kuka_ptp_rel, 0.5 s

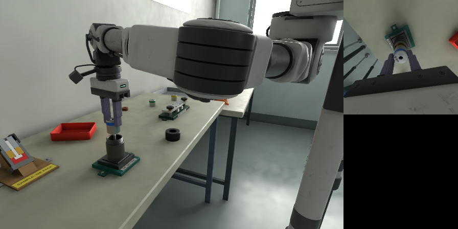R joints -97 92 84 109 86 95 69, 590 320 145, 0 0 -100, 99 16 0, 36. Torso joints 640. Base. Camera 74 587 356, 68 -66 -33, -70 -72 1

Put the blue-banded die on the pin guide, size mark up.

PTP_REL {A1 -0.03, A2 -0.82, A3 1.22, A4 0.14, A5 1.16, A6 -0.89, A7 0.01}
GRIP(0.4)
